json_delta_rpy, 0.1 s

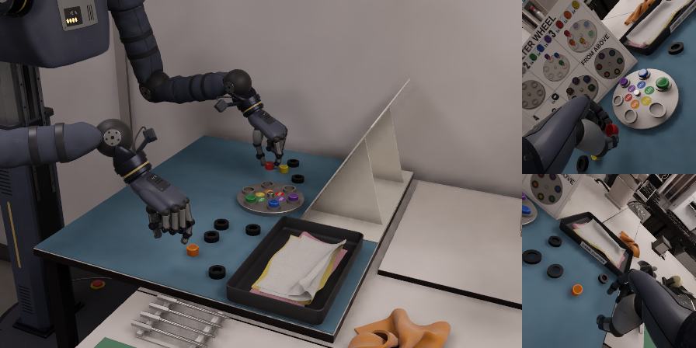R 503 -250 74, 0 0 -100, 100 5 0, 27, tips 15 18 124, 15 76 126, 6 44 74, -10 41 66, -22 39 60. L 527 200 59, 1 5 -100, -99 16 0, 10, tips 15 -30 124, 15 -65 125, 7 -45 63, -10 -43 56, -22 -42 51. Base. Camera 1059 -1116 670, -35 84 -41, 92 40 2

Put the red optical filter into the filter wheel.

{"right": {"grip": 0.27}, "left": {"position": {"x": 10.3, "y": -6.3, "z": 0.5}, "grip": 0.00}}
